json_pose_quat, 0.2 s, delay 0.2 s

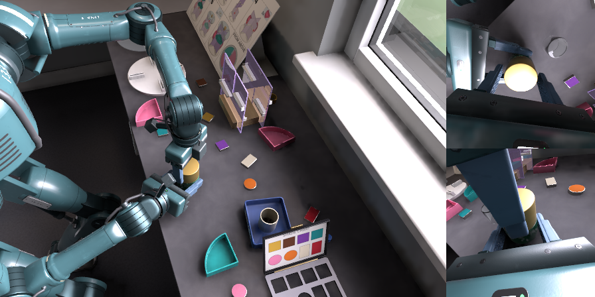R 458 68 770, 50 79 -36, 84 -54 0, 57. L 458 68 815, 0 0 -100, 48 88 0, 67. Base. Camera 510 -493 1631, 4 61 -79, 100 1 5
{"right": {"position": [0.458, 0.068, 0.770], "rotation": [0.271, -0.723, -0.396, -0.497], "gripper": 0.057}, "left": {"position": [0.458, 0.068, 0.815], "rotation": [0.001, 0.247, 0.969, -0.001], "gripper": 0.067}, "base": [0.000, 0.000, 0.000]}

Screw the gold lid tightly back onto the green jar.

{"right": {"gripper": 0.048}, "left": {"rotation": [0.001, -0.184, 0.983, 0.000]}}
